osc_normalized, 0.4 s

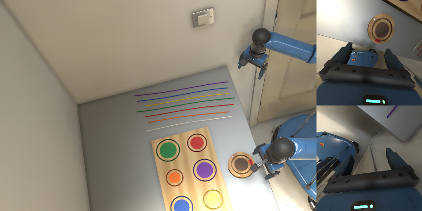R 324 -376 835, 17 2 -99, 49 -87 6, 94. L 525 53 901, 15 -16 -98, -6 -99 15, 94. Camera 894 424 2384, -7 -48 -88, -90 40 -15

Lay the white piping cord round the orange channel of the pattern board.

[0.347, 0.273, 0.127, 0.118, -0.239, -0.159, -0.15, 0.000, 0.000, 0.000, 0.000, 0.000, 0.000, -1.00]
